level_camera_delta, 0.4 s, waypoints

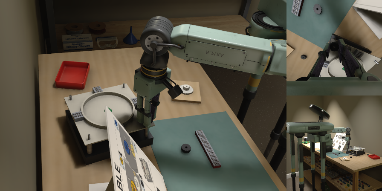R 58 597 650, 0 100 1, -66 1 -75, 24. Base. Camera 703, 5 63 78, 100 -7 0

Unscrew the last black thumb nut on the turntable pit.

R500500499499566500510 B500500500
